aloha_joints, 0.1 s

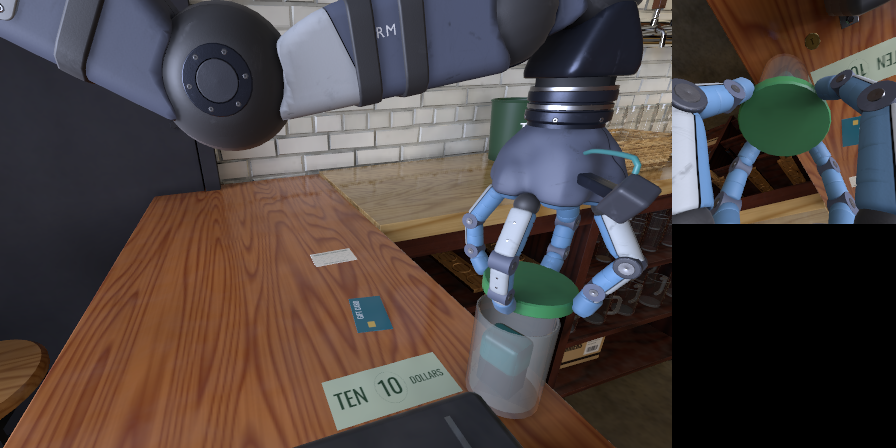R joints 19 50 60 0 -111 -120, 514 -178 156, 0 0 -100, -20 98 0, 77, tips 0 -45 146, 46 0 146, 0 47 146, -47 1 146. Torso joints 678. Base. Camera 219 -352 345, 40 83 -39, 89 -45 -4
[0.334, 0.879, 1.051, -0.005, -1.933, -2.100, 0.51, 0.000, -0.045, 0.146, 0.046, 0.000, 0.146, 0.000, 0.047, 0.146, -0.047, 0.001, 0.146, 0.678, 0.000, 0.000, 0.000]

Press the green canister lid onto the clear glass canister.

[0.334, 0.879, 1.052, -0.006, -1.933, -2.099, 0.41, 0.000, -0.023, 0.140, 0.014, 0.001, 0.136, 0.000, 0.014, 0.137, -0.014, 0.001, 0.136, 0.678, 0.000, 0.000, 0.000]
